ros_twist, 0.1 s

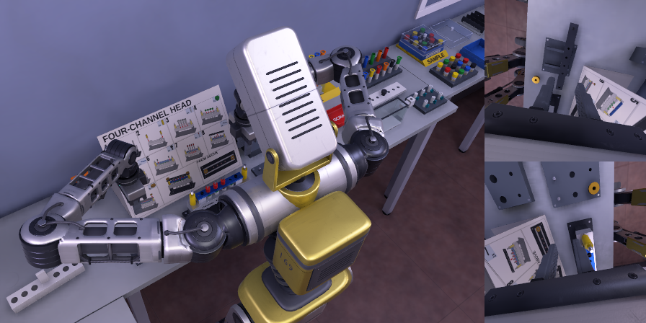R 396 -110 173, 0 0 -100, -100 -3 0, 27. L 364 272 187, 0 0 -100, 100 3 0, 36. Base. Camera -383 428 1216, 54 -37 -76, -53 -84 3

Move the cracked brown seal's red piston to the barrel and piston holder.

right_twist: {linear: {x: -0.093, y: 0.209, z: 0.033}, angular: {x: 0.00, y: 0.00, z: 0.00}}
right_gripper: {position: 0.027}
left_twist: {linear: {x: 0.000, y: 0.000, z: 0.000}, angular: {x: 0.00, y: 0.00, z: 0.00}}
left_gripper: {position: 0.036}
cmd_vel: {linear: {x: 0.000, y: 0.000}, angular: {z: 0.00}}
